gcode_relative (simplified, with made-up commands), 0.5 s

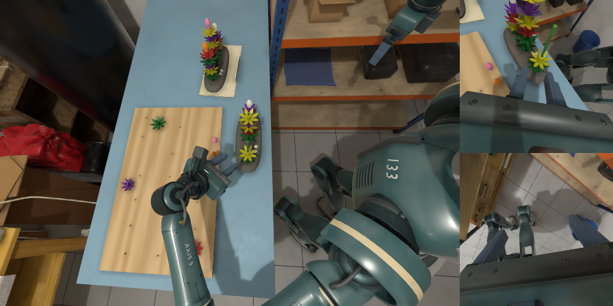R 307 -282 200, 0 0 -100, 0 -100 0, 110. L 392 257 130, 6 -76 -64, -100 -7 0, 30. Base. Camera 234 335 681, 30 -17 -94, -68 -73 -9

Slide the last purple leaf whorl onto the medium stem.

T2 G91 G1 X56.9 Y93.9 Z-15.8 A0.0 B0.0 C13.0 S30.3
